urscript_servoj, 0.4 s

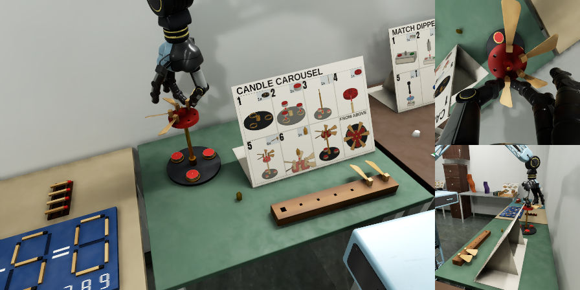R joints -35 41 -4 88 2 48 -21, 711 399 240, 6 1 -100, 62 78 5, 7, tips 0 -16 176, 30 94 177, 0 14 178, -30 95 177. Torso joints 576. Camera -7 419 653, 76 -9 -64, -20 -97 -10
servoj([-0.6050, 0.7078, -0.0698, 1.5301, 0.0300, 0.8426, -0.3653])
rq_move(244)
set_thumb([0.000, -0.016, 0.176])
set_index([0.030, 0.094, 0.177])
set_middle([0.000, 0.014, 0.178])
set_ring([-0.030, 0.095, 0.177])
set_torso([0.576])

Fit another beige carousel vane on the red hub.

servoj([-0.6048, 0.7239, -0.0691, 1.5232, 0.0289, 0.8459, -0.3640])
rq_move(255)
set_thumb([0.000, -0.007, 0.172])
set_middle([0.000, -0.002, 0.172])
